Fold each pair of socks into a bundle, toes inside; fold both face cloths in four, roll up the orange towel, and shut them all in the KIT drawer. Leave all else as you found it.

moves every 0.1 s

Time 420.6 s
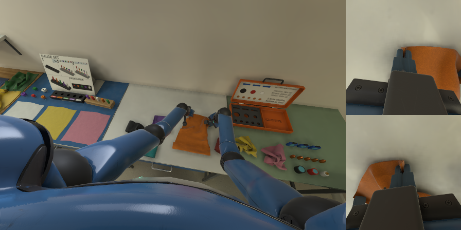C558 R570720365490598519549521415005e562641278 L533718387534587536590481462004e477631304 E510558

R498491504503492497500 L495493497500499500500
R497489503503490496500 L495490497
R497487504503489496500 L494489497500499500500
R497487504503488496500 L493488498500498500500
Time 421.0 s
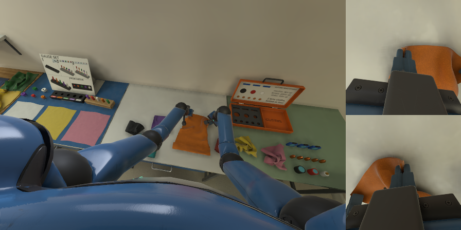C558 R569715367493597522561522424005e561642277 L531715386533587537591481463004e474635300 E510558

R498488504503488496500 L493488498500498500500
R498488505504488496500 L494489498
R498487505504488496500 L494488498500499500500
R497486504504489496500 L493488498500498500500
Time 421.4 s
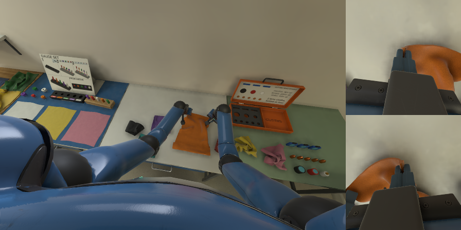C558 R568710369494597525574521436005e560643275 L528710385532587537592481465004e471639295 E510558

R497486504505489497500 L493487499500498500500
R497486505505488498500 L493487498500498500500
R498486505505489498500 L493486499500498500500
R498486505506489497500 L493486499499498500500
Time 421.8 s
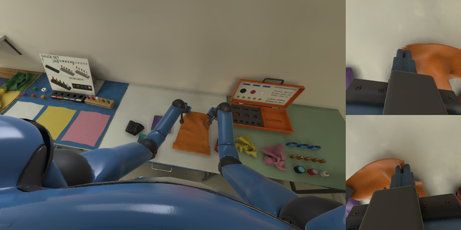C558 R567703371493595532586522453005e560644273 L524703385530587538593482468004e469641292 E510558

R498486504506489497500 L492486499499498500500
R498485504505489497500 L492486500500498500500
R498485504505489498500 L492485500500498500500
R497485505506488498500 L492485499499498500500
